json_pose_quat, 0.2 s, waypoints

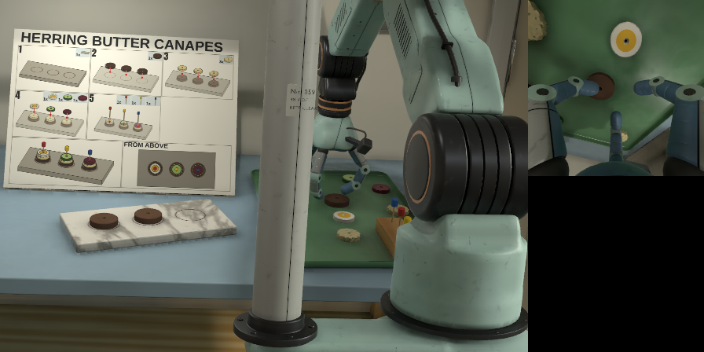R 571 41 30, -1 0 -100, 0 100 0, 53, tips 0 -34 135, 30 18 135, -30 17 135. Base. Camera -916 326 604, 93 -11 -34, -9 -99 7
{"arm": {"position": [0.571, 0.041, 0.030], "rotation": [0.005, 0.000, -1.000, -0.001], "gripper": 0.053, "thumb": [0.000, -0.034, 0.135], "index": [0.030, 0.018, 0.135], "middle": [-0.030, 0.017, 0.135]}, "base": [0.000, 0.000, 0.000]}

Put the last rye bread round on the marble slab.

{"arm": {"position": [0.579, 0.019, 0.029], "rotation": [0.003, 0.000, -1.000, 0.001], "thumb": [0.000, -0.034, 0.134]}}
